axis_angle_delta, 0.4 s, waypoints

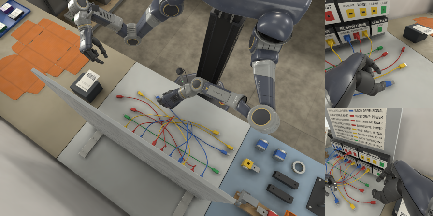R 415 -368 272, -1 62 -79, 96 23 17, 11, tips 15 28 124, 15 66 126, 7 44 74, -10 40 66, -21 39 60. L 361 -96 75, -15 -58 -80, -97 25 0, 12, tips 15 -28 124, 15 -66 125, 6 -44 74, -10 -40 66, -22 -39 60. Base. Camera 739 180 1056, -31 -23 -92, -54 84 -3

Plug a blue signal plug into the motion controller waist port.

right position: 0.0 0.1 0.0; gripper: 1.1; thumb: 0.0 0.0 0.0; index: 0.0 0.0 0.0; middle: 0.0 -0.1 0.0; ring: 0.0 0.0 0.0; little: 0.0 0.0 0.0
left position: 0.2 0.6 -1.5; rotation: -0.05 -0.03 -1.00 2.6; gripper: 1.2; thumb: 0.0 0.0 0.0; index: 0.0 -0.1 0.0; middle: 0.0 0.0 0.0; ring: 0.0 0.0 0.0; little: 0.0 0.0 0.0
base: 0.0 0.0 0.0
